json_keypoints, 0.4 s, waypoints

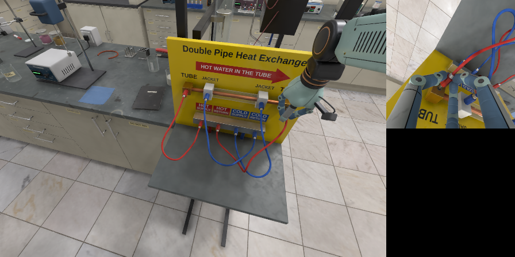R 503 38 1159, 20 1 -98, -6 100 0, 9, tips 0 -16 147, 8 8 143, -4 10 142. Base. Head 14 49. Camera 47 229 1544, 64 16 -75, 25 -97 0
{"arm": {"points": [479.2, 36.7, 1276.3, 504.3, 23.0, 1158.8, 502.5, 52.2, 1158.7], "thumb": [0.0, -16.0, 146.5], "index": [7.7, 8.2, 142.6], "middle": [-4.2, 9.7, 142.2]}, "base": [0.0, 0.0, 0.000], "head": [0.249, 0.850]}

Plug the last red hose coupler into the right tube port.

{"arm": {"points": [482.1, 36.3, 1275.5, 507.0, 27.2, 1158.1, 505.8, 47.2, 1158.0], "thumb": [0.0, 3.5, 136.2], "index": [-4.4, -2.8, 133.4], "middle": [6.0, -3.2, 133.2]}, "base": [0.0, -0.1, 0.000]}
